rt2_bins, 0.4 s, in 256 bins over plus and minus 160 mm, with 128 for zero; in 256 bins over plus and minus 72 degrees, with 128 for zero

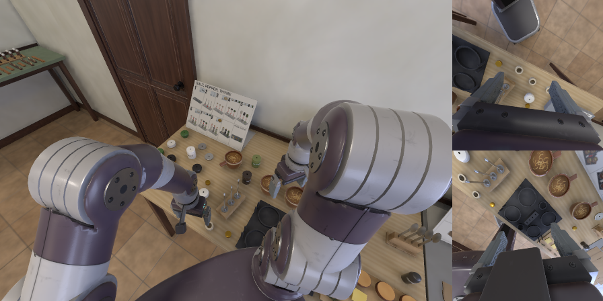R 238 -334 1173, 0 -1 -100, 0 -100 1, 94. L 312 -34 1058, 1 0 -100, 61 80 0, 94. Base. Head -22 48. Camera 12 -32 1704, 62 -26 -74, -38 -92 0

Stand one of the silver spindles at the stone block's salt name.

0 129 128 128 128 128 128 0 128 128 128 128 128 128 0 158 145 108 128 128
